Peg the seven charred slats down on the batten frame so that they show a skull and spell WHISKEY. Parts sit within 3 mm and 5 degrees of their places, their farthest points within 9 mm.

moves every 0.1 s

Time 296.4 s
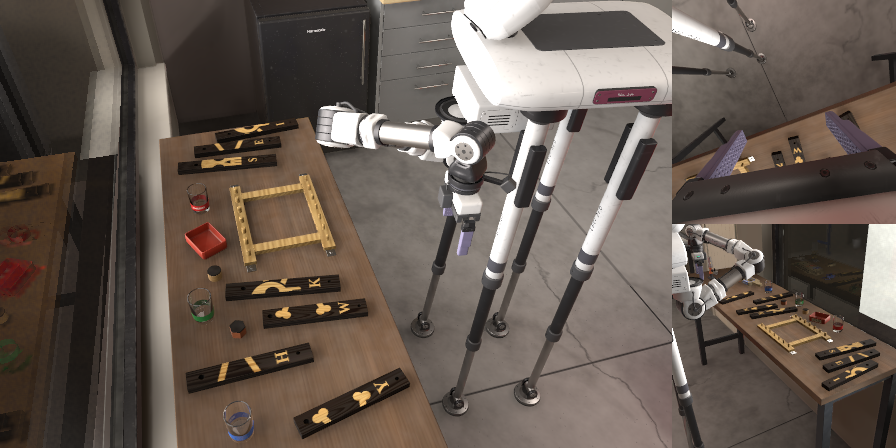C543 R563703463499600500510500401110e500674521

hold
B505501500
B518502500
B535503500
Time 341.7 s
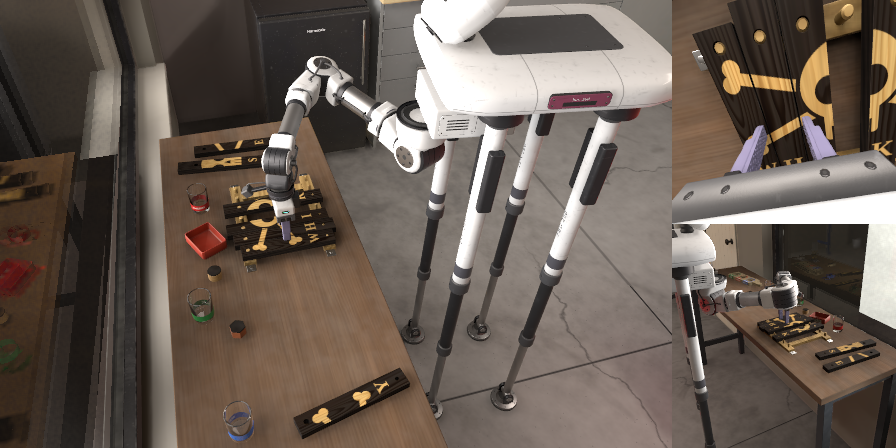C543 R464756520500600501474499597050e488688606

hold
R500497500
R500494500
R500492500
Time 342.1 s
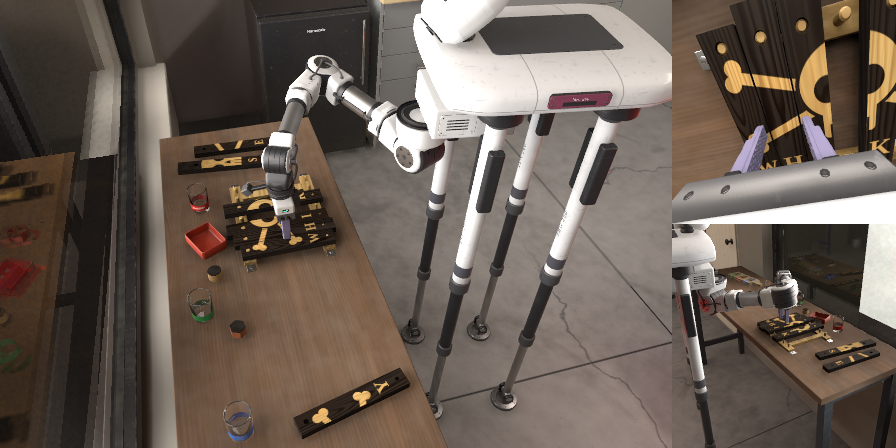C543 R464755520500600501474500597050e488688606

R499492500
R499495500
hold
hold
R500500500500500500466
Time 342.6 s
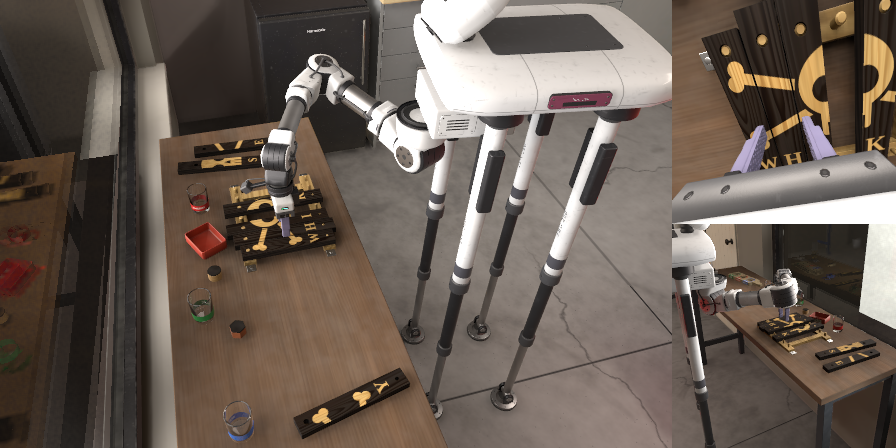C543 R464753520500600501474500597050e489687606

hold
hold
hold
hold
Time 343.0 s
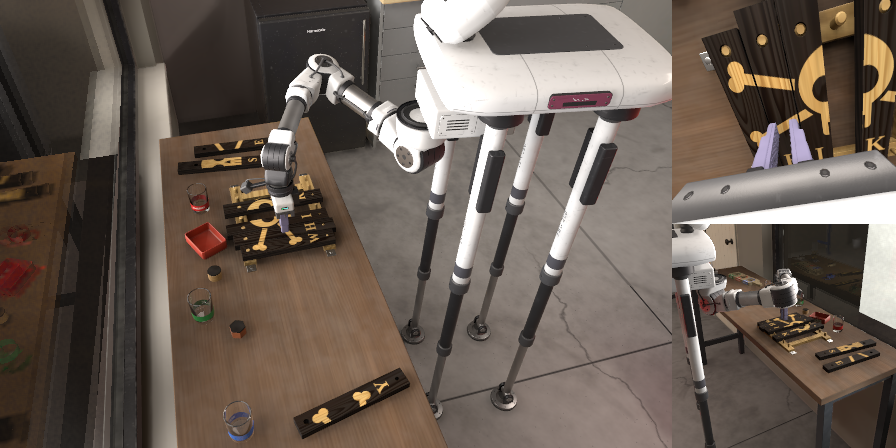C543 R464753520500600500474500597016e489687606

hold
R501502500
R501505500
R500509500
R499513499
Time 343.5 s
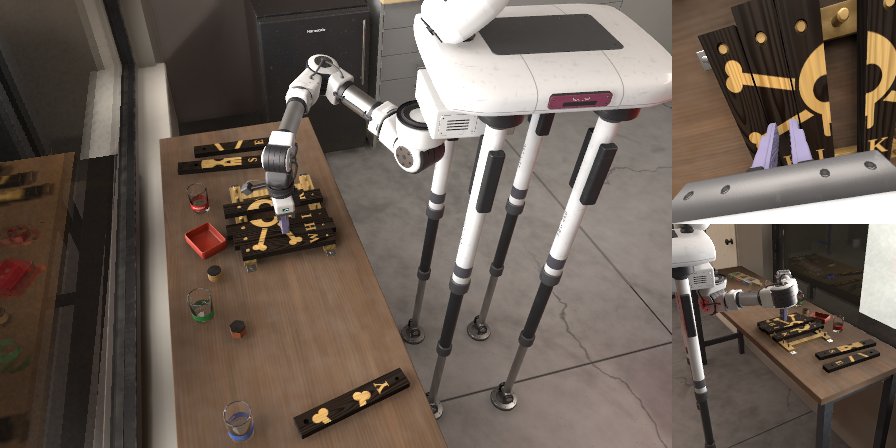C543 R464755520500600501474500597016e489687606

R500514499
R500512500
R500513500
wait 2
R500508500
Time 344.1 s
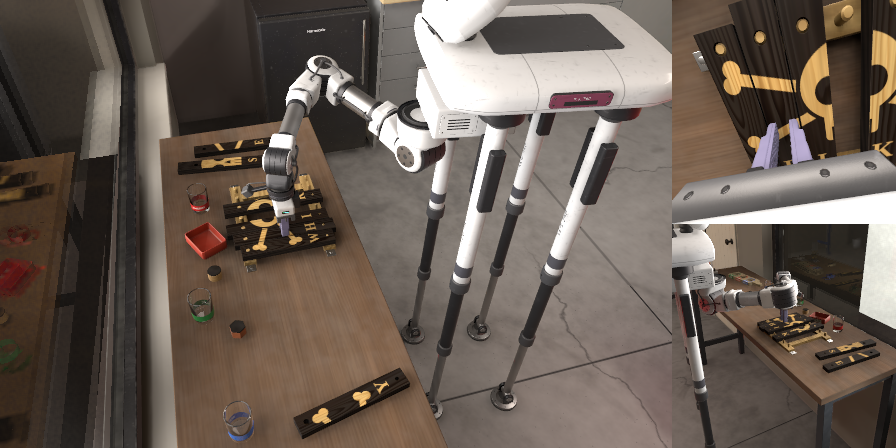C543 R464757520499600500474499597016e488688606

R501500500
R501484497
R503467492500499499540
R508460479500499500540
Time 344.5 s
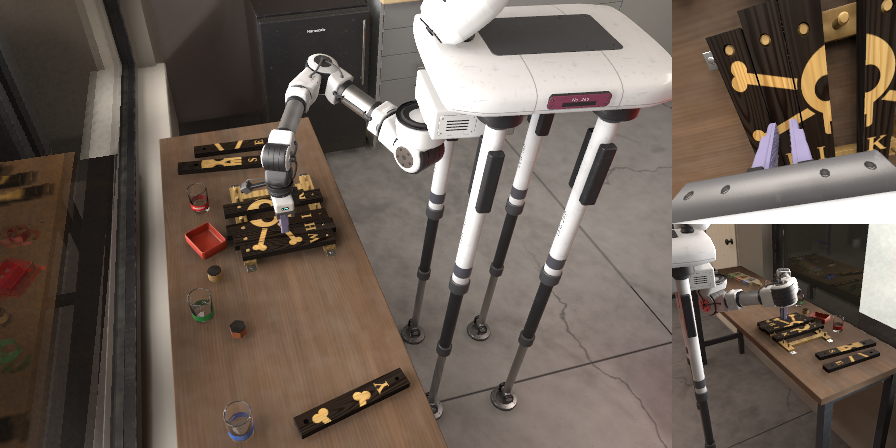C543 R464750518500600500474500597016e488685605

R513466464500498500540
R517480452500498500540e475488461
R518491446500497499527
R519498444500497499500
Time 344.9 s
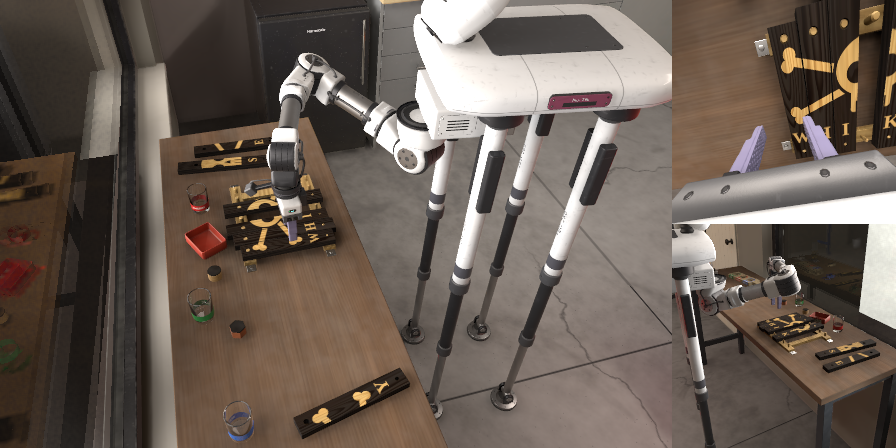C543 R470741504500600501472499596052e480679591

R519500444500497500500
R520500444500497500500
R520500444499497500500
R519500444499497500500e482509443
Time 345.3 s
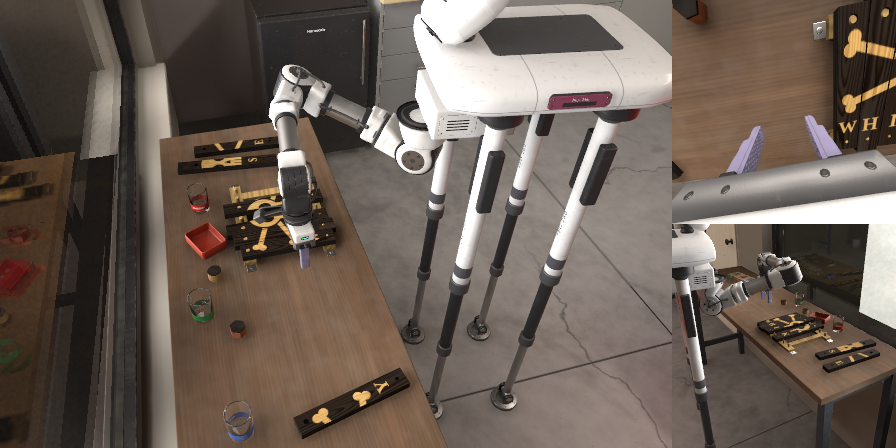C543 R479741478501600501467500594057e471676568

R519500445500497500500e483518442
R519501445500497500500e489514440
R520501444500497500500e496506441
R519500444499497500500
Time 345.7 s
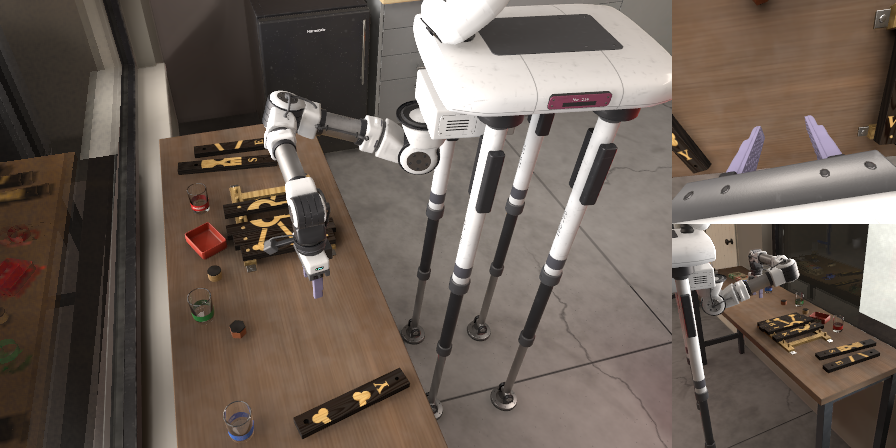C543 R487741455501600501463499593057e467681543

R519500444499497500500
R519501445500497500500
R520500444500497500500
R520500444499497500500
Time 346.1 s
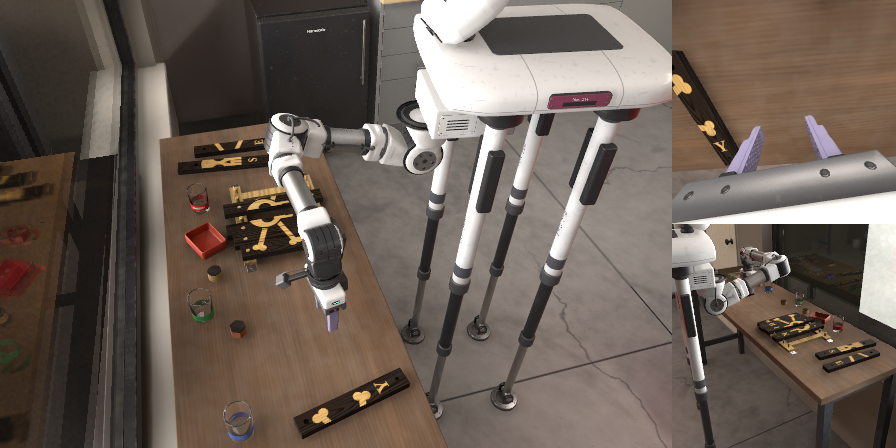C543 R496741433501600501459499591057e471682520

R519500444499497500500
R519502445
R518505445499498500500
R517513450499497500500
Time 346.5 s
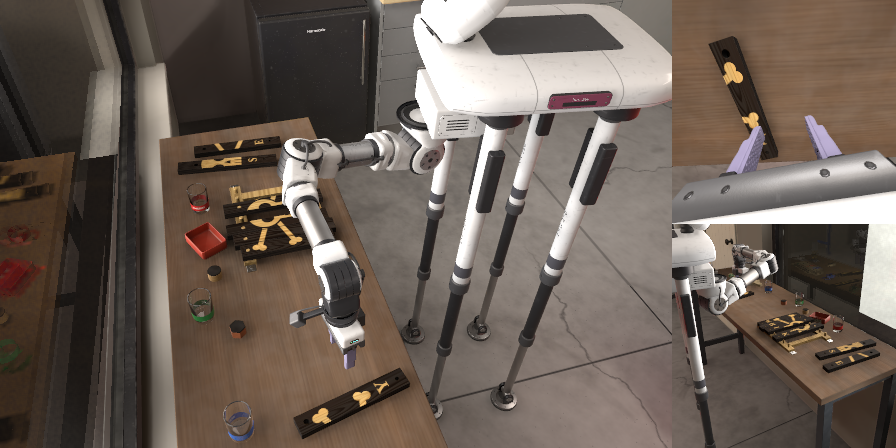C543 R504741410501600501456500590057e481685498

R514522458
R509526472500498500500
R503524485
R500517495
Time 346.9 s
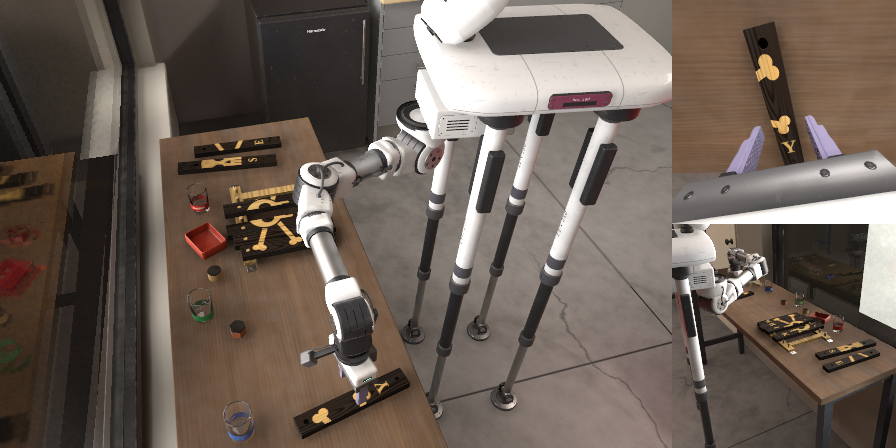C543 R508750397501600501454499589057e489691486

R500510499
hold
hold
hold
hold
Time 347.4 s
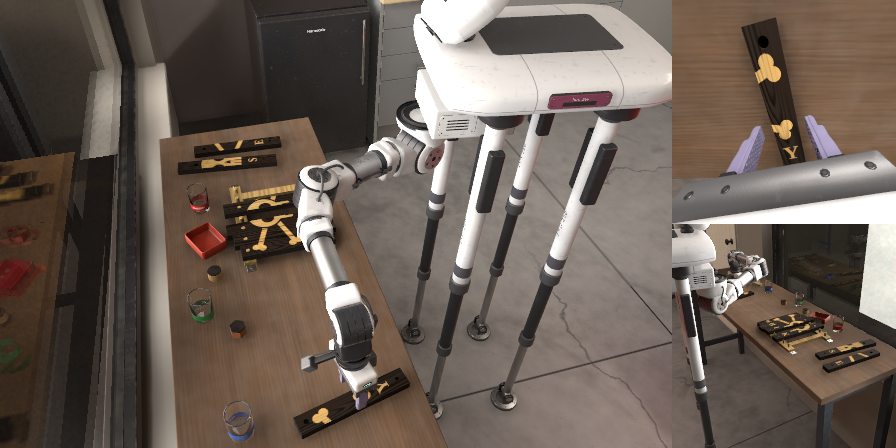C543 R508753397501600501454500589057e488692486

hold
R500504500
R500509500499500501500
R500517499
R500521499
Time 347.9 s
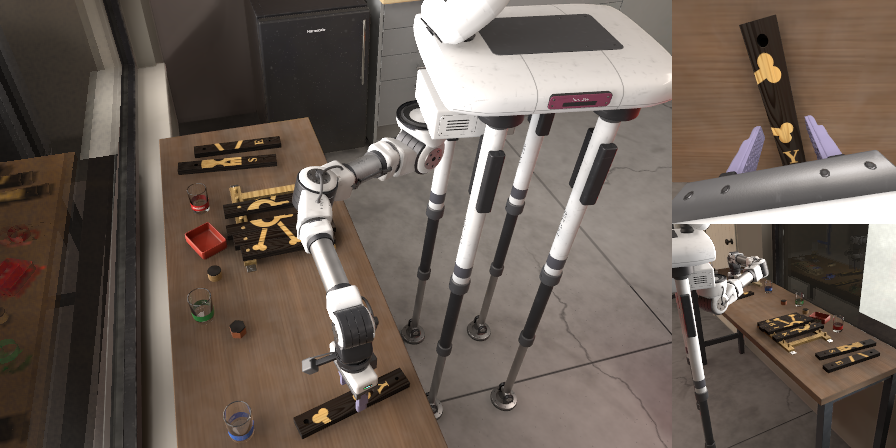C543 R508756397500600500453500588057e488694486

R501519500
R501513500
R500506500
hold
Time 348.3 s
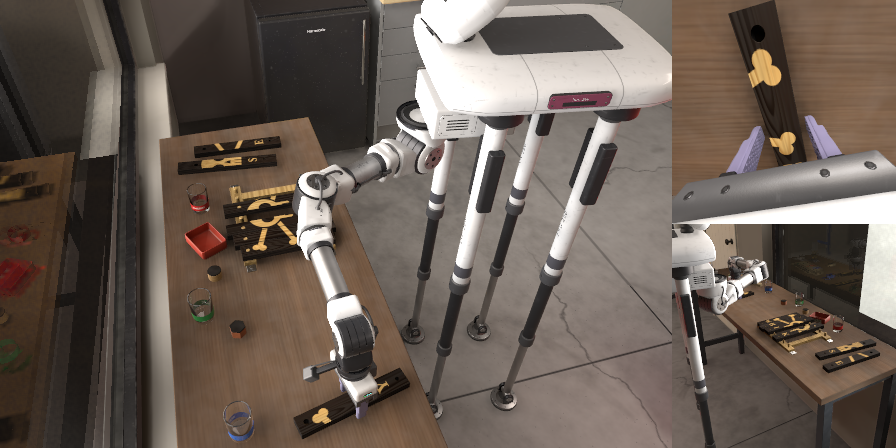C543 R509762397500600500454500589057e488696485

hold
R500500500500500500468
hold
hold
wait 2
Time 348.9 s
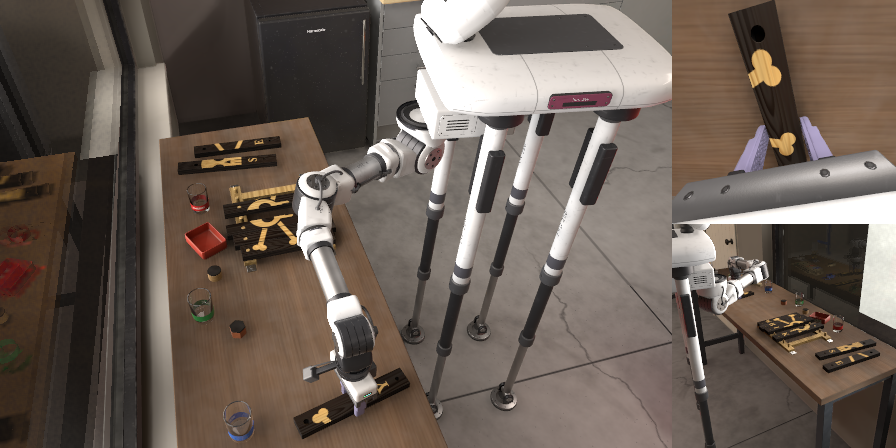C543 R509762397500600500454500589042e488696485

hold
hold
hold
R500494500
R500486500
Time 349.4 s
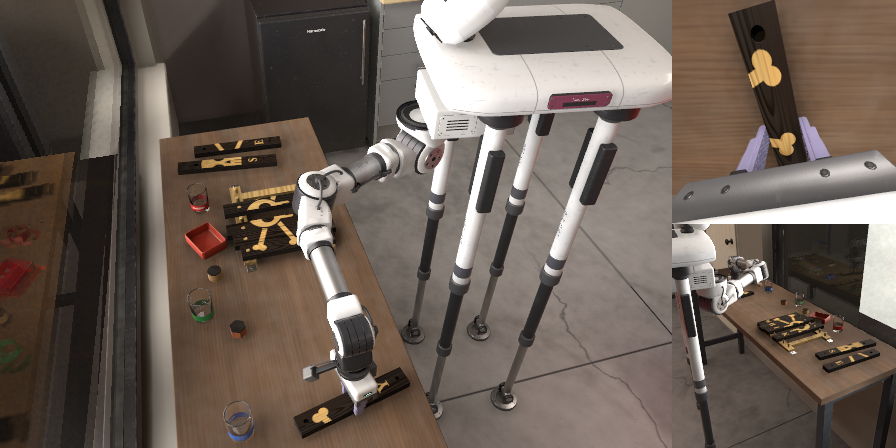C543 R509762397500600500454500589041e488696485

R500472500
R499461503
R496454513500501500500
R491456525
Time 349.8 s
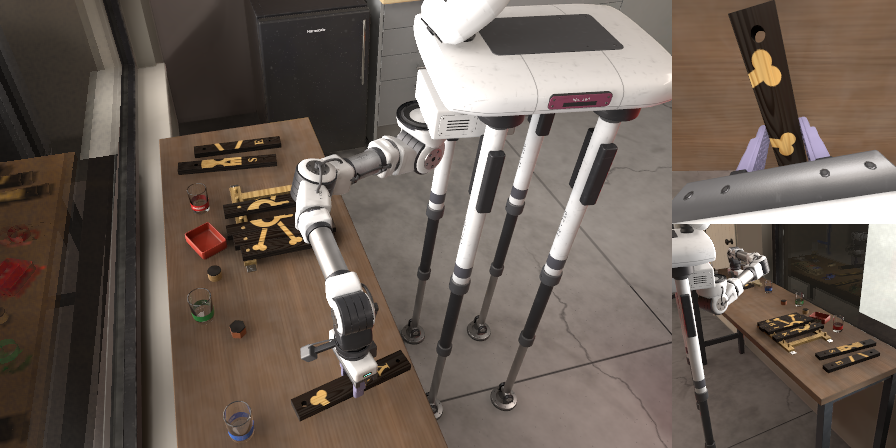C543 R508745400500600499454501589041e487689488

R487468540500502500500
R484482549
R482493555501502500500
R482498556501502500500e475495552
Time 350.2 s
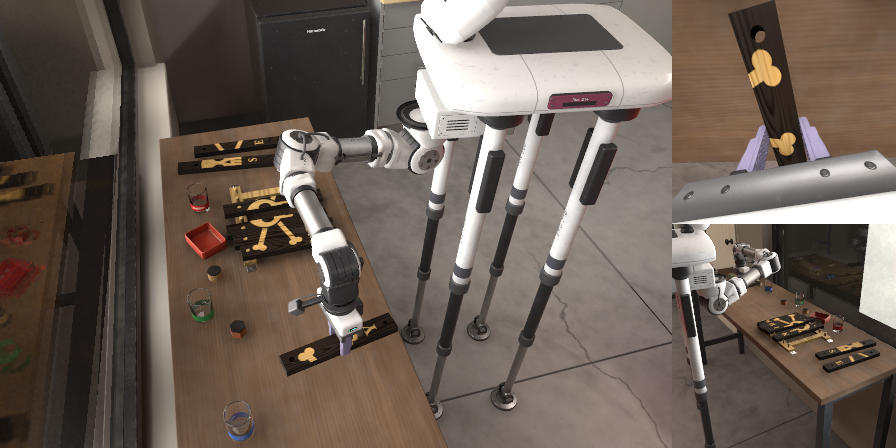C543 R501738420499600499456500590041e477681505

R482500557
R482500557500502499500
R482500556500502499500
R483500556501502499500
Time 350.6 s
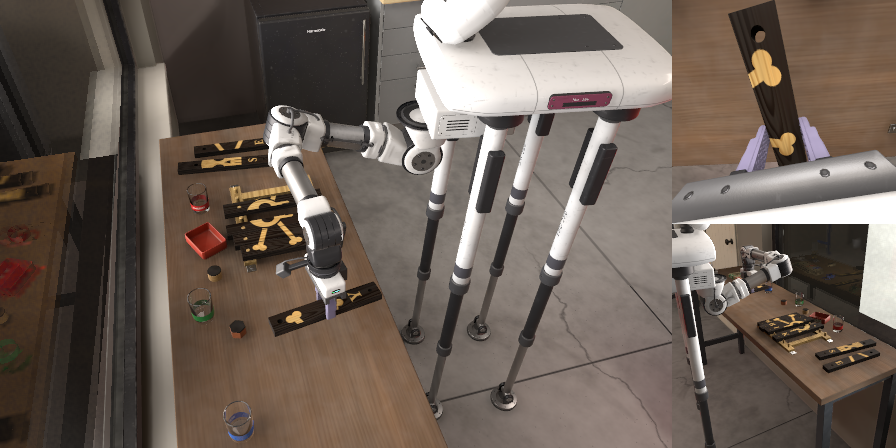C543 R493738443500600499459501591041e469680528

R483500556501502500500
R482500556501502500500
R481500556500502500500e500503559
R482500556500502499500e503506560
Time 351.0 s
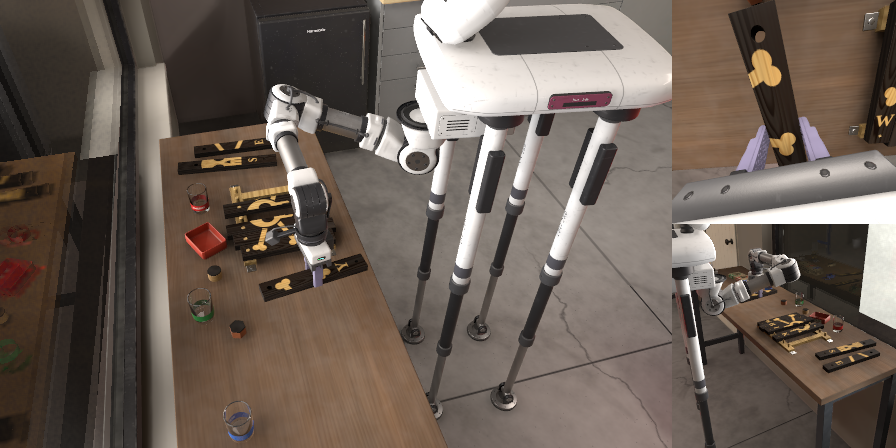C543 R486738465500600499461501592041e467679552

R482500556500502500500e508505560
R482500556501502500500e512505559
R482500556501502500500
R482500556500502500500
